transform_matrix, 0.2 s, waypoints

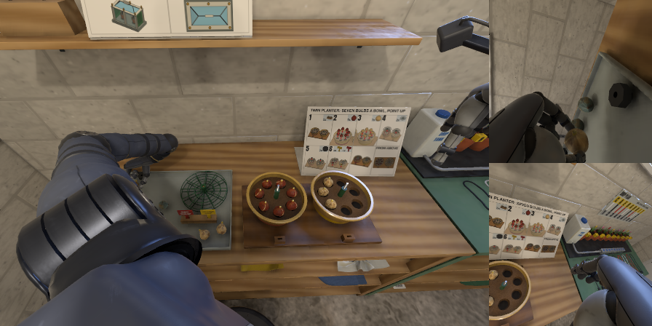R 553 -26 463, 0 0 -100, 100 0 0, 96, tips 15 -12 123, 21 106 124, 4 106 125, -13 107 122, -28 104 102. L 150 695 63, -59 -23 -78, 60 -77 -22, 16, tips 15 -25 124, 15 -67 125, 7 -44 66, -10 -41 58, -21 -39 53. Base. Head 43 47. Camera 107 55 697, 50 46 -74, 68 -73 0
right matrix: 0.000 1.000 0.000 0.553 1.000 0.000 -0.001 -0.026 -0.001 0.000 -1.000 0.463; gripper: 0.096; thumb: 0.015 -0.012 0.123; index: 0.021 0.106 0.124; middle: 0.004 0.106 0.125; ring: -0.013 0.107 0.122; little: -0.028 0.104 0.102
left matrix: 0.543 0.600 -0.588 0.150 0.597 -0.768 -0.232 0.695 -0.590 -0.225 -0.775 0.063; gripper: 0.016; thumb: 0.015 -0.025 0.124; index: 0.015 -0.067 0.125; middle: 0.007 -0.044 0.066; ring: -0.010 -0.041 0.058; little: -0.021 -0.039 0.053
base: 0.000 0.000 0.000
head: 0.753 0.826

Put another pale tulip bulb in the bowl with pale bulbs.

right matrix: 0.000 1.000 0.000 0.553 1.000 0.000 0.000 -0.027 0.000 0.000 -1.000 0.462
left matrix: 0.664 0.504 -0.552 0.196 0.532 -0.838 -0.125 0.669 -0.526 -0.211 -0.824 0.088; gripper: 0.002; thumb: 0.016 -0.036 0.121; index: 0.017 -0.057 0.123; middle: 0.007 -0.044 0.063; ring: -0.010 -0.041 0.057; little: -0.021 -0.040 0.051
